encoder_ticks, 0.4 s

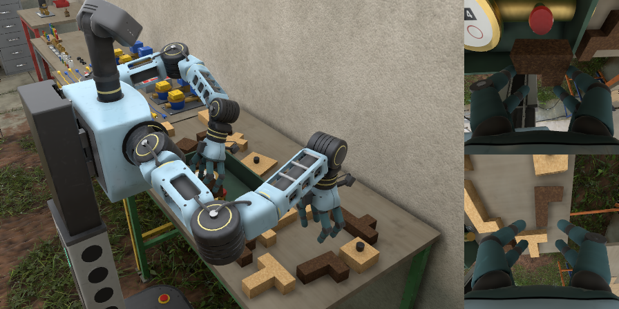R joints 120 99 -110 111 -91 101 -73, 359 -478 962, 0 0 -100, -9 -100 0, 46, tips 19 -31 131, 19 31 131, -19 31 131, -19 -31 131. L joints 102 -3 -101 96 -53 72 0, 237 -123 940, -42 -7 -90, 0 -100 7, 70, tips 19 43 131, 19 -43 131, -19 -28 130, -19 28 130. Torso joints 659. Base. Camera -221 -1021 1660, 45 72 -53, 84 -55 -3
3415,3179,792,3309,1009,3192,1222,46,19,-31,131,19,31,131,-19,31,131,-19,-31,131,3213,2013,903,3145,1443,2866,2043,70,19,43,131,19,-43,131,-19,-28,130,-19,28,130,659,0,0,2048

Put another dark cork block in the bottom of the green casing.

3414,3179,792,3308,1009,3192,1222,46,19,-31,132,19,31,132,-19,31,132,-19,-32,132,3198,2011,872,3167,1412,2829,2053,55,19,36,131,19,-33,131,-19,-31,131,-19,31,131,659,0,0,2048
